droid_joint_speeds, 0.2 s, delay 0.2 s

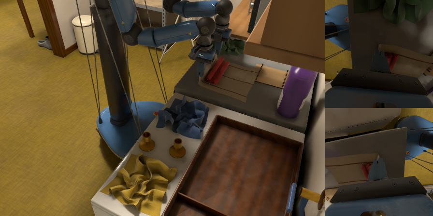R joints -13 6 103 0 -110 -77, 459 -129 912, 0 0 -100, -100 1 0, 2. L joints -16 8 100 0 -108 -74, 465 102 905, 0 0 -100, 100 -1 0, 2. Torso joints 756. Base. Camera 757 -1108 1610, -33 66 -67, 89 45 0

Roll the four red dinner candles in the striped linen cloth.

[0.02, 0.11, -0.16, 0.00, 0.05, -0.02, 0.97, 0.02, 0.09, -0.10, 0.00, 0.01, -0.02, 0.97, 0.000, 0.000, 0.000, 0.00]
